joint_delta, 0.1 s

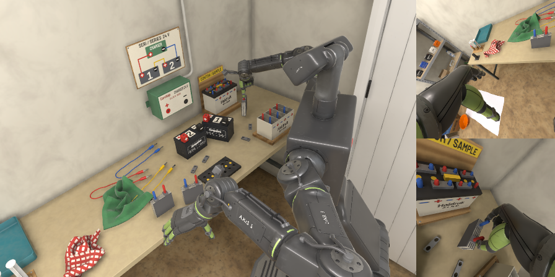R joints 104 71 -120 78 59 -72 91, 482 -612 171, -1 0 -100, 26 -97 0, 34, tips 15 13 125, 15 80 125, 6 45 64, -10 41 57, -22 41 52. L joints 60 118 -48 142 81 -64 52, 299 398 305, -1 1 -100, -96 -29 1, 96, tips 15 12 123, 21 -106 124, 4 -106 125, -13 -107 122, -28 -104 102. Torso joints 446. Base. Camera -21 816 1040, 37 -70 -61, -91 -40 -10

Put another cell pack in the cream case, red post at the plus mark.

R554516536514504431443485t502526495i503474495m500500500r500500500l500500500 L500501499500500501500500
